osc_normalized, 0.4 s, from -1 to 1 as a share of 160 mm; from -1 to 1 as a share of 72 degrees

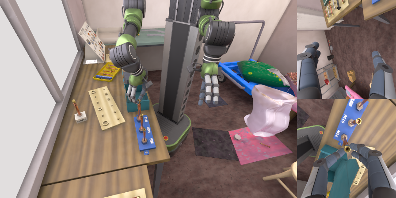R 464 117 166, 9 3 -100, 99 -7 8, 11, tips 0 -11 145, 12 15 147, -12 20 147. L 380 389 258, 62 35 -71, -61 -35 -71, 126, tips 0 75 145, 12 -74 147, -12 -74 147. Base. Camera 817 478 601, -58 -49 -65, -65 76 1

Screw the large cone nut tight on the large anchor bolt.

[-0.019, 0.025, 0.000, 0.002, 0.001, -0.698, 1.00, 0.000, 0.000, 0.000, 0.000, 0.000, 0.000, 0.000, 0.000, 0.000, -0.001, -0.002, 0.001, 0.000, 0.000, 0.000, -1.00, 0.000, 0.000, 0.000, 0.000, 0.000, 0.000, 0.000, 0.000, 0.000, 0.000, 0.000, 0.000]
